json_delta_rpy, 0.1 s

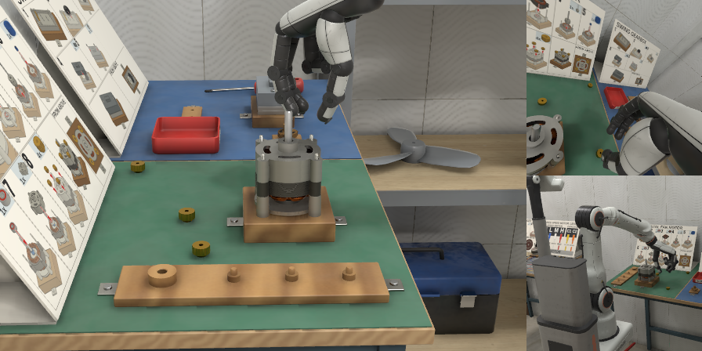R 560 -142 120, 0 1 -100, 68 -73 -1, 30, tips 22 42 175, 33 92 177, 9 93 176, -14 57 92, -30 56 83. Camera 729 882 450, -9 -92 -39, -100 10 0

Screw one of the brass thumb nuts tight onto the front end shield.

{"arm": {"position": {"x": -1.7, "y": -4.9, "z": -2.3}, "rotation": {"roll": 0.1, "pitch": 0.0, "yaw": -1.8}, "grip": 0.28}}
